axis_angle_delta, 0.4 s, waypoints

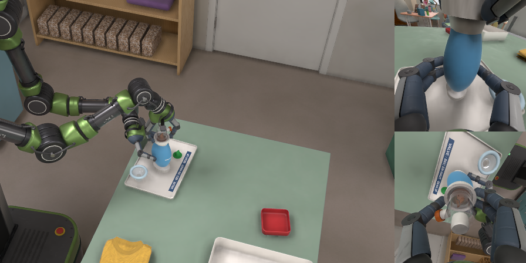R 641 132 1013, 0 0 -100, -94 -35 1, 49, tips 0 -34 145, 12 33 147, -12 31 147. L 633 134 921, 85 -48 -22, -48 -87 3, 54, tips 0 36 144, 12 -35 146, -12 -34 145. Base. Camera 907 -1173 2414, -7 69 -72, 99 15 5

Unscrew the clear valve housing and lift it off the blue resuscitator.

right position: 0.2 0.0 0.2; rotation: 0.04 -0.11 -0.99 3.3; gripper: 5.0; thumb: 0.0 -0.2 0.0; index: 0.0 0.1 0.0; middle: 0.0 0.1 0.0
left position: -0.2 0.0 -0.2; rotation: -0.10 0.82 -0.57 0.3; gripper: 3.9; thumb: 0.0 -2.9 -0.8; index: 0.0 2.2 -0.5; middle: 0.0 2.7 -0.8
base: 0.0 0.0 0.0
